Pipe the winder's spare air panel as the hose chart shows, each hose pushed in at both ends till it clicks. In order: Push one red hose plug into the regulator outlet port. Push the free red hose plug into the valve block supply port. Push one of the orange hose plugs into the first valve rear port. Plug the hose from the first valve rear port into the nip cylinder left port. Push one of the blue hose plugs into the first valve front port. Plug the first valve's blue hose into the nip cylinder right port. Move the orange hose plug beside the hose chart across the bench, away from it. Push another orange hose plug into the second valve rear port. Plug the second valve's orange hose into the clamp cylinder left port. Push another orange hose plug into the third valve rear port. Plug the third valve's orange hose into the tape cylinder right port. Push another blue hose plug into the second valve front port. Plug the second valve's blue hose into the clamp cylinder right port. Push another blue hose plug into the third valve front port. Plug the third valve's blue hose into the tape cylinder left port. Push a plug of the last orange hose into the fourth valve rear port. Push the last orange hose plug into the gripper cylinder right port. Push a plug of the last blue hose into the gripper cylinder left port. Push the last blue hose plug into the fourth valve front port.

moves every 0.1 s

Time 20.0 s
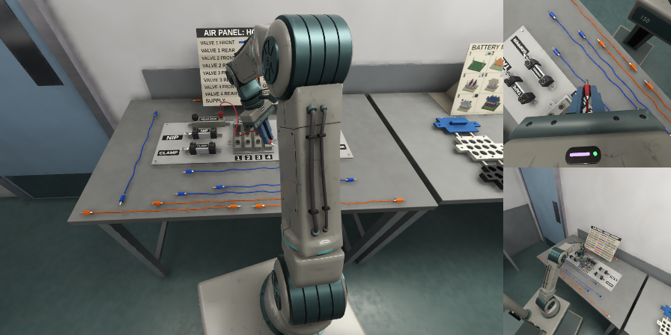C550 R513628383531593479442501418013e518535321

R498460520517522520500
R498468527519522519500
R497477534520521517500
R497490540522521515500
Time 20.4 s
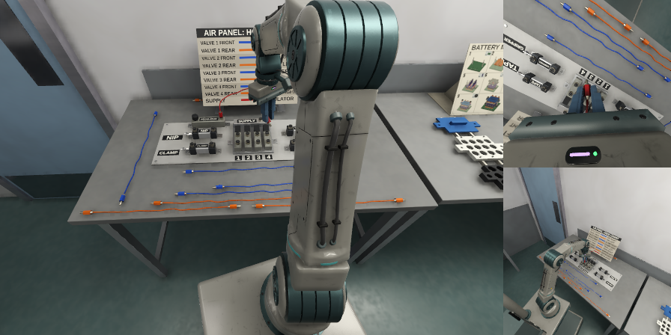C550 R512614394502600499420500440013e524530312

R498500543523521514500
R498510544524521512500
R497517545525521511500
R496524547526521508500
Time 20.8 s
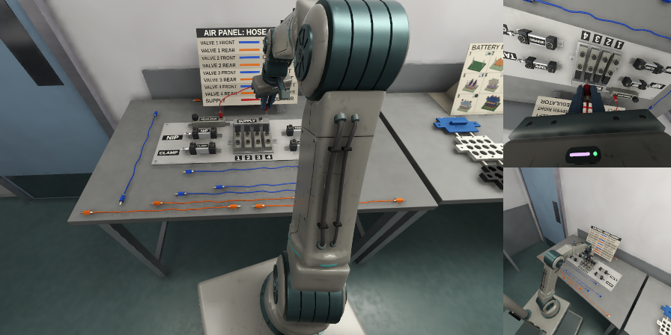C550 R510617412489594532406500467013e526530312

R497528549526521506500
R495532550523518504500
R495536547519515502500
R495536540512508500500
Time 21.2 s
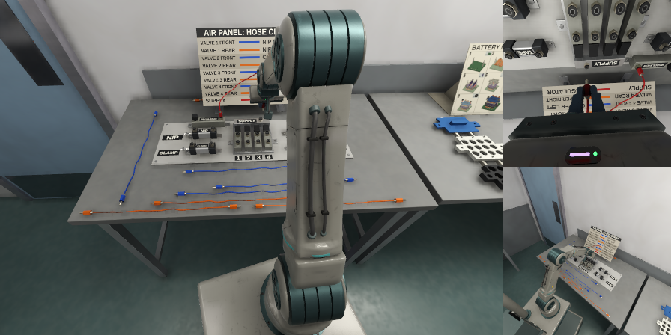C550 R510627430494580559400499491013e519535322

R496534531
R499530521
R499525512
R498515505
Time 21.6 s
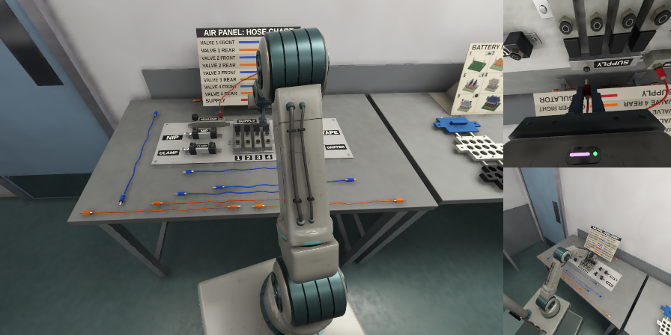C550 R509641442497576565400500496013e515544333

R500506501500500500500
R500501500
hold
hold
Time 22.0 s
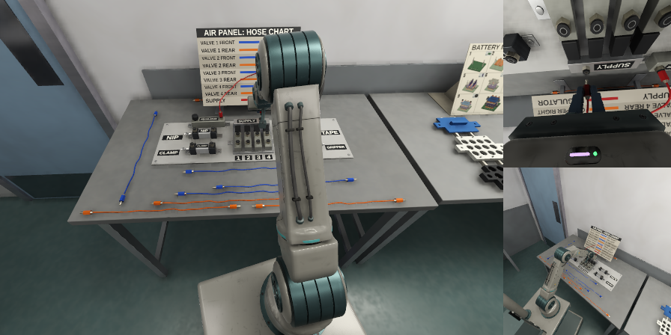C550 R508642442497576565400500496013e515545334

hold
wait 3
R499505501
R499510501
R499513501
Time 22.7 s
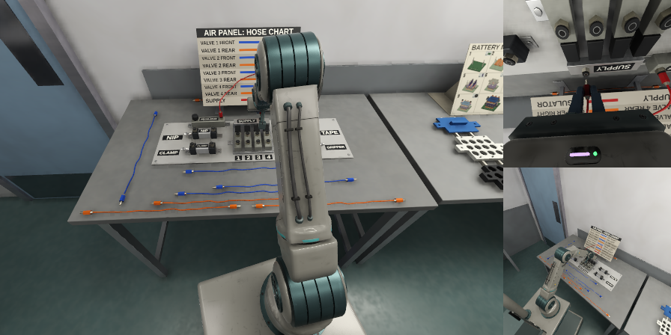C550 R508644442497576565400500496013e514546335

R500512500
R500511500
R500510500
R499511500
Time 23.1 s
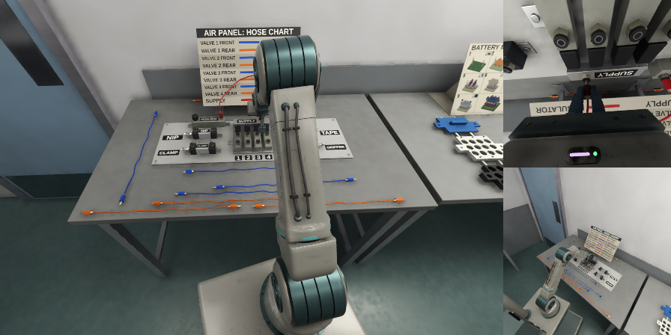C550 R508648443497576565400500496013e514547337

R499514500
R499517500
R499521501
R499521501
